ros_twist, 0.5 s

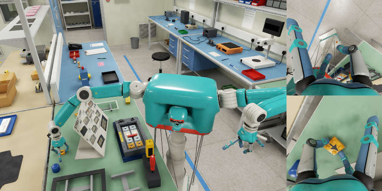R 309 -742 16, -1 -1 -100, -50 87 -1, 37, tips 0 -26 123, 91 0 113, 0 25 123, -88 0 115. L 301 339 311, -1 0 -100, 94 34 -1, 22, tips 0 18 123, 95 0 110, 0 -18 124, -96 0 108. Base. Camera 1118 85 1071, -81 -24 -53, -27 96 -3

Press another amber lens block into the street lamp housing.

right_twist: {linear: {x: 0.000, y: 0.000, z: 0.024}, angular: {x: 0.00, y: 0.00, z: 0.00}}
right_gripper: {position: 0.022}
right_thumb: {thumb_x: 0.000, thumb_y: 0.000, thumb_z: 0.000}
right_index: {index_x: -0.003, index_y: 0.000, index_z: 0.002}
right_middle: {middle_x: 0.000, middle_y: 0.000, middle_z: 0.000}
right_ring: {ring_x: 0.003, ring_y: 0.000, ring_z: 0.001}
left_twist: {linear: {x: 0.000, y: 0.000, z: 0.000}, angular: {x: 0.00, y: 0.00, z: 0.00}}
left_gripper: {position: 0.022}
left_thumb: {thumb_x: 0.000, thumb_y: 0.000, thumb_z: 0.000}
left_index: {index_x: 0.000, index_y: 0.000, index_z: 0.000}
left_middle: {middle_x: 0.000, middle_y: 0.000, middle_z: 0.000}
left_ring: {ring_x: 0.000, ring_y: 0.000, ring_z: 0.000}
cmd_vel: {linear: {x: 0.000, y: 0.000}, angular: {z: 0.000}}
